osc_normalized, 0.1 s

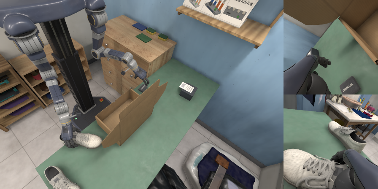R 416 -317 811, 22 19 -96, 64 -76 -1, 71, tips 15 5 124, 21 91 125, 4 92 125, -12 92 121, -27 86 109. L 419 306 902, -4 27 -96, -99 -14 0, 96, tips 15 12 123, 23 -106 124, 6 -106 125, -10 -40 66, -21 -39 60. Base. Camera 893 -340 1769, -35 50 -79, 75 66 8

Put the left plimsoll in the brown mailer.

[0.000, 0.000, 0.000, 0.000, 0.000, 0.000, -0.34, 0.000, -0.027, 0.000, 0.000, -0.010, 0.000, 0.000, -0.010, 0.000, 0.000, -0.010, 0.000, -0.005, 0.023, 0.000, 0.000, 0.000, 0.000, 0.000, 0.000, 0.000, -1.00, 0.000, 0.000, 0.000, 0.000, 0.000, 0.000, 0.000, 0.000, 0.000, 0.000, 0.000, 0.000, 0.000, 0.000, 0.000, 0.000, 0.000, 0.000]
